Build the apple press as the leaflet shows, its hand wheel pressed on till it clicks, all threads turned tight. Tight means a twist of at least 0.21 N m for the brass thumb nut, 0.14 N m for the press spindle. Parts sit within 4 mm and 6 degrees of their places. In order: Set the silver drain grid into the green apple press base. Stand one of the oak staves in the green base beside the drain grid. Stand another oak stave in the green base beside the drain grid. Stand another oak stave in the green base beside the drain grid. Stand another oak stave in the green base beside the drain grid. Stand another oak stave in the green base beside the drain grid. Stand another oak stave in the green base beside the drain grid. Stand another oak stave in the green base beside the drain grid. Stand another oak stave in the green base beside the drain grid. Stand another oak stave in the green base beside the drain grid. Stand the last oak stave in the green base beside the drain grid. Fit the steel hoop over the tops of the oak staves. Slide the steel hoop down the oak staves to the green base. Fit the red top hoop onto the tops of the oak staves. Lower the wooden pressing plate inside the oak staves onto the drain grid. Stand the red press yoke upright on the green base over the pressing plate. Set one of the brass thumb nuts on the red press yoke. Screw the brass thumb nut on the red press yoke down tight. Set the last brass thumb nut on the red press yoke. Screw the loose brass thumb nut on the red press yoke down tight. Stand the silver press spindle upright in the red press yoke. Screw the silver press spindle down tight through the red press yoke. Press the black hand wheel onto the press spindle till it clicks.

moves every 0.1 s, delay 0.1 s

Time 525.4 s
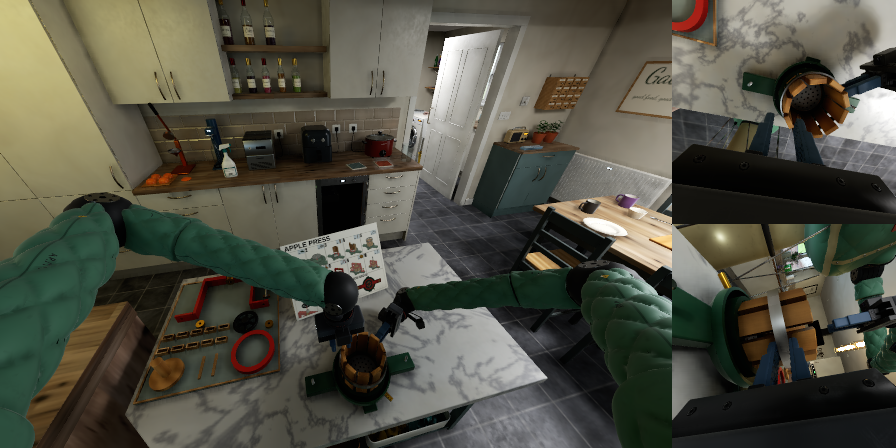C534 R530682346435500424500400500016e645600331 L503654330504600501597496523028e381565343

R499516499
R499508498
hold
hold
hold
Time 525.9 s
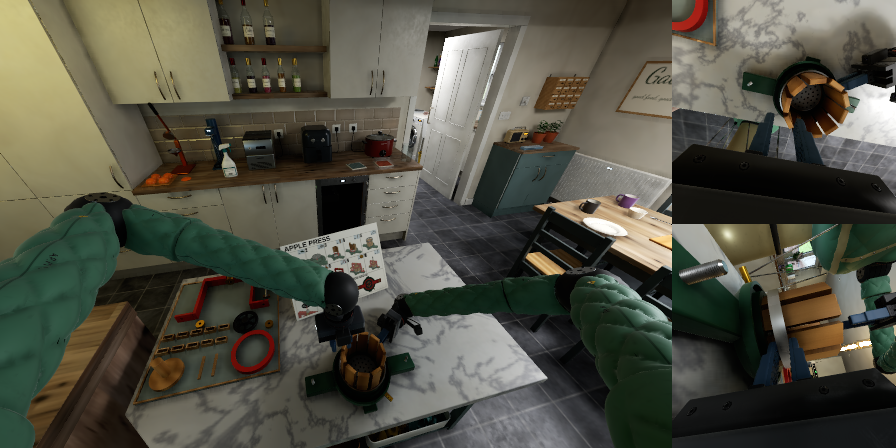C535 R530689346435500424500400500016e642604332 L503654330504600501597496523028e381565343

hold
R499498499500500500510 L487507502500504500504
R500498500500500500504 L474516505500508500500
R502497503 L460524509500512501500e467503483
R506498507e494501505 L453529511501514501500e465503480
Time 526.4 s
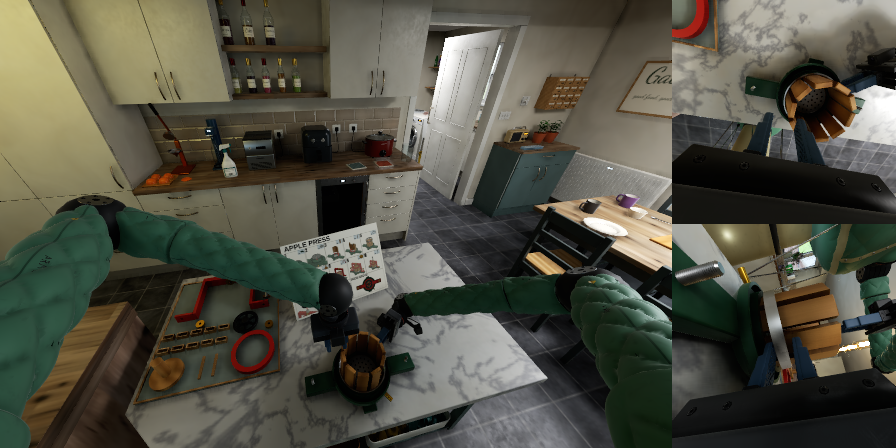C534 R530689346435500424500400500020e642604332 L498657331504600501598496518032e376566341

R509494511e495497505 L451530512501514501500e465503479
R511490511 L451531511500515501500e465504477
R507481507 L451531511500515501500e468504477
R504470503 L452530510500515501500e471503478
R508459506500501500500 L452530511500514502500e474502480
